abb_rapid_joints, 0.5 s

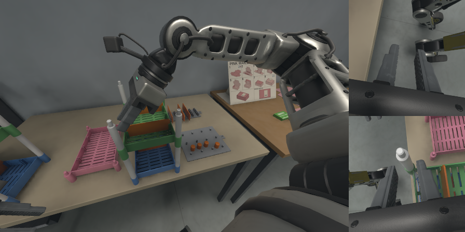R joints 114 52 -92 124 -63 56 -8, 358 -45 294, 12 64 -76, 98 -18 0, 28. L joints 85 75 -87 125 118 -70 119, 314 182 153, -15 -55 -82, -96 27 0, 24. Torso joints 344. Base. Head -30 37. Camera 115 -44 471, 69 -40 -61, -50 -86 0
T_ROB_R: MoveAbsJ [113.7,52.3,-91.8,124.1,-63.2,55.8,-8.0], vmax, fine, tool0;
T_ROB_R: g_MoveTo 27.8;
T_ROB_L: MoveAbsJ [84.8,75.1,-87.2,125.1,117.7,-70.0,118.8], vmax, fine, tool0;
T_ROB_L: g_MoveTo 23.7;
Set_torso [343.9];
Set_base [0.0,0.0,0.0];
Set_head [-30.2,37.2];

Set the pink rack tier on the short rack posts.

T_ROB_R: MoveAbsJ [116.4,63.7,-95.3,119.6,-67.3,62.5,-5.4], vmax, fine, tool0;
T_ROB_R: g_MoveTo 19.9;
T_ROB_L: MoveAbsJ [81.0,53.7,-88.2,101.7,114.9,-68.0,115.7], vmax, fine, tool0;
Set_torso [344.7];
Set_base [0.1,0.0,0.0];
